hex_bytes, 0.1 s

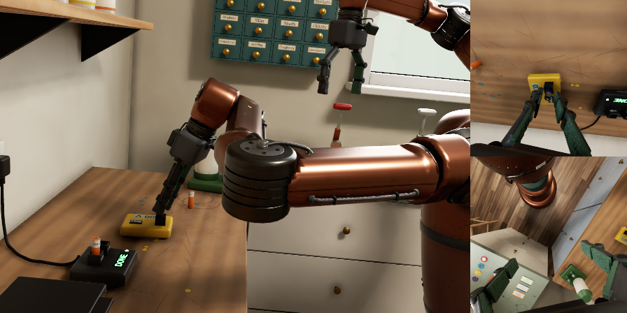R 282 102 1269, 0 100 0, -72 0 -69, 138. L -126 362 1048, -36 93 10, -27 0 -96, 28. Camera 444, 2 22 97, 100 -9 0

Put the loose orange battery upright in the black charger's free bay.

8008008008008008000007D07727877FC820800CC8
